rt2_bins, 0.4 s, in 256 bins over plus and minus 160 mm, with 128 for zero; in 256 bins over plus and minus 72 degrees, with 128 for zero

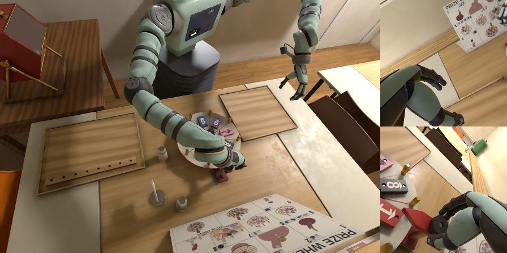R 635 -354 125, 1 0 -100, 61 79 1, 39, tips 13 13 104, 18 65 106, 3 65 106. L 595 42 192, -9 -28 -96, -94 33 -1, 57, tips 13 -4 104, 18 -74 105, 4 -74 105. Base. Camera 685 -635 706, -37 42 -83, 68 73 7

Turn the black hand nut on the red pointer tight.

0 128 128 128 128 128 128 174 128 134 128 128 121 127 128 124 127 128 128 128 128 128 128 72 128 128 128 128 128 128 128 128 128 128 128 128
